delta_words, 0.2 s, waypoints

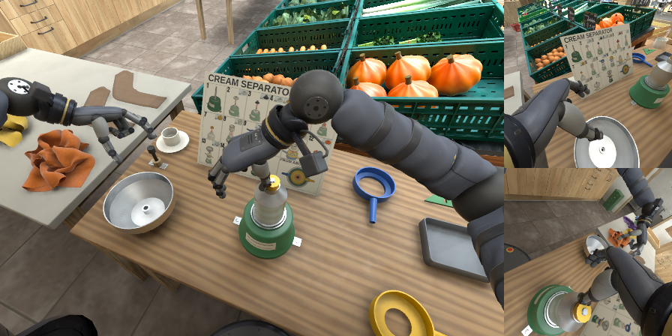R -15 386 266, -1 100 0, -100 -1 -5, 64, tips 9 10 125, 23 89 125, 6 89 126, -10 40 66, -22 39 59. L -289 415 415, 49 81 -33, -57 1 -82, 84, tips 15 3 124, 24 -97 125, 6 -96 125, -10 -40 66, -21 -40 59. Base. Head 9 50. Camera 1406, 0 77 64, 100 0 0

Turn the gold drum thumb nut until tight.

R right 2 down 2 away 18 tipaway 0 open 23t493478494i500500500r500500500l500500499 L right 2 away 2 tipleft 1 open 1t500500500i500500500m500500500r500500500l500500500 B500500500 E501500
